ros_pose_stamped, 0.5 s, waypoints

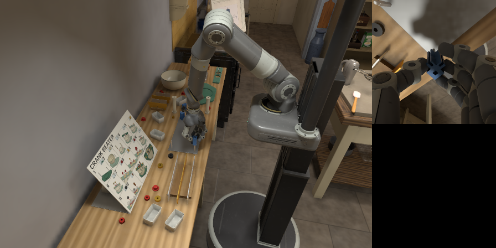R 432 -4 110, -3 -2 -100, -64 -77 3, 19, tips 0 -20 176, 30 15 176, 0 22 178, -30 14 177. Base. Camera 189 1060 1036, 21 -77 -61, -96 -27 1
pose: {position: {x: 0.4322, y: -0.0042, z: 0.1105}, orientation: {x: 0.941, y: -0.338, z: -0.008, w: 0.014}}
gripper: {position: 0.0189}
thumb: {thumb_x: 0.0000, thumb_y: -0.0203, thumb_z: 0.1757}
index: {index_x: 0.0303, index_y: 0.0150, index_z: 0.1764}
middle: {middle_x: 0.0000, middle_y: 0.0219, middle_z: 0.1784}
ring: {ring_x: -0.0303, ring_y: 0.0144, ring_z: 0.1769}
base: {forward: 0.0000, left: 0.0000, turn_left: 0.000}

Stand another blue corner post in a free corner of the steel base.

pose: {position: {x: 0.4320, y: -0.0040, z: 0.1009}, orientation: {x: 0.941, y: -0.338, z: -0.008, w: 0.014}}
gripper: {position: 0.0040}
thumb: {thumb_x: 0.0000, thumb_y: -0.0144, thumb_z: 0.1737}
index: {index_x: 0.0303, index_y: 0.0152, index_z: 0.1763}
middle: {middle_x: 0.0000, middle_y: 0.0127, middle_z: 0.1757}
ring: {ring_x: -0.0303, ring_y: 0.0142, ring_z: 0.1769}
